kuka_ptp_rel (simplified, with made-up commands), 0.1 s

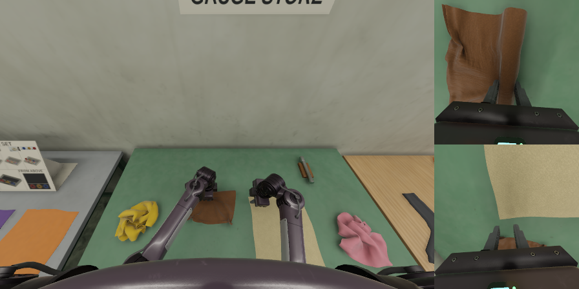R joints -10 -10 15 104 -54 -84 -51, 405 -175 942, 14 17 -98, -99 3 -14, 30. L joints 4 -2 -26 82 -4 -86 -57, 435 43 898, 1 0 -100, 100 5 1, 33. Torso joints 944. Base. Head 0 49. Camera 133 -1 1653, 66 0 -75, 0 -100 0

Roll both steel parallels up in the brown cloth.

L: PTP_REL {A1 0.06, A2 -0.02, A3 -0.06, A4 -0.25, A5 0.02, A6 0.19, A7 0.04}
L: GRIP(32.6)
